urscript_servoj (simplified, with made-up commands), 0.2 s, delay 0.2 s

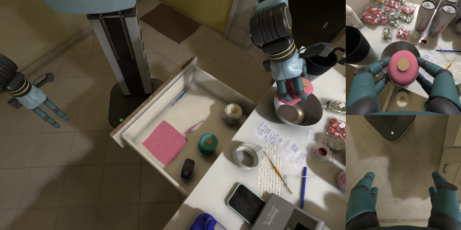R joints 98 56 -121 124 79 -67 24, 373 -200 151, 0 0 -100, 71 71 0, 112, tips 19 -66 131, 19 66 131, -19 66 131, -19 -66 131. L joints 81 95 -88 111 -133 80 -1, 436 589 288, 28 60 -75, 91 -41 1, 46, tips 18 31 130, 19 -31 131, -19 -32 131, -19 31 131. Torso joints 705. Camera 708 225 726, -44 2 -90, 7 100 -1
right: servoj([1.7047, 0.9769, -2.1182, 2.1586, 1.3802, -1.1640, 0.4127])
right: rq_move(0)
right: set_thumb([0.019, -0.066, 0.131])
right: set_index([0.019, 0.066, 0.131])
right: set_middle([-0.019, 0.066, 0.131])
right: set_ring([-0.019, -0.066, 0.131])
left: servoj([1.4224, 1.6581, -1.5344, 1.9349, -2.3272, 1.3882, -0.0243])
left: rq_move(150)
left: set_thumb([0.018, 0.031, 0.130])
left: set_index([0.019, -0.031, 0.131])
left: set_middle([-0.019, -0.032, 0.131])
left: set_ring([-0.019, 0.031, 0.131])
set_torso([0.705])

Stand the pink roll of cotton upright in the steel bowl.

right: servoj([1.7050, 0.9783, -2.1187, 2.1598, 1.3794, -1.1641, 0.4128])
right: set_middle([-0.019, 0.066, 0.132])
left: servoj([1.4025, 1.6437, -1.5188, 1.7514, -2.2888, 1.2563, -0.1762])
left: rq_move(184)
left: set_thumb([0.019, 0.022, 0.128])
left: set_index([0.019, -0.015, 0.127])
left: set_middle([-0.019, -0.015, 0.127])
left: set_ring([-0.019, 0.015, 0.127])
